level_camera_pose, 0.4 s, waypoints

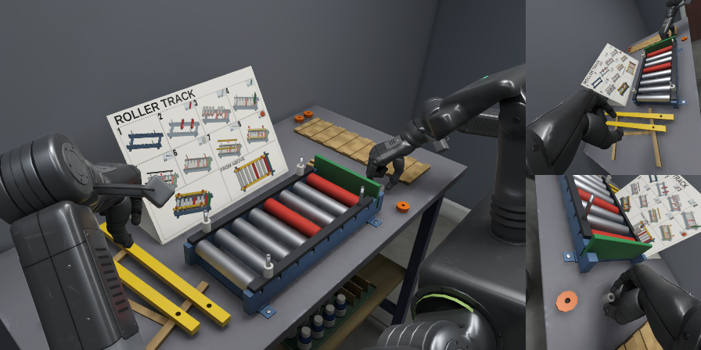R 319 668 938, 0 100 -1, -100 0 -1, 13, tips 15 27 124, 15 66 125, 6 43 75, -10 40 66, -21 40 60. L -172 412 467, 1 99 17, -8 17 -98, 12, tips 15 -27 124, 15 -66 125, 7 -43 74, -10 -40 66, -21 -39 59. Base. Camera 693, 1 56 83, 100 -2 0
R580667485500600499400500499013t500500500i500500500m500500500r500500500l500500500 L457603367501599517492517402012t500500500i500500500m500500500r500500500l500500500 B500500500

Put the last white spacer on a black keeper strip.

R580668484500600500400500499006t500504500i501494500 Lt500499500
